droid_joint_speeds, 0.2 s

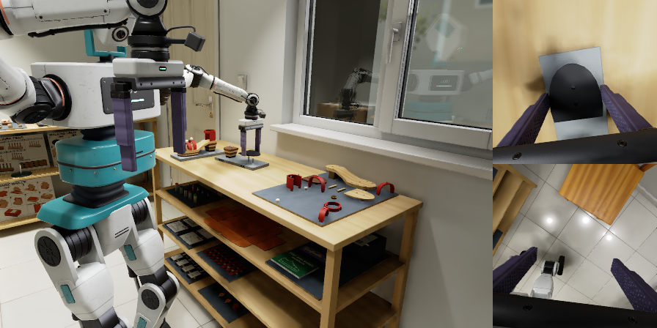R joints 128 48 -110 93 -65 99 -138, 459 -276 319, 0 0 -100, 0 -100 0, 128. L joints 56 107 -83 73 -72 69 -56, 207 726 73, 0 0 -100, -34 -94 0, 87. Torso joints 371. Base. Camera 850 -740 472, -40 87 -28, 91 42 1

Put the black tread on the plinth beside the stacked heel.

[0.00, 0.00, 0.00, 0.00, 0.00, 0.00, 0.00, 0.00, -0.01, -0.03, -0.04, -0.01, 0.02, -0.05, 0.05, 0.40, 0.000, 0.000, 0.000, 0.00]
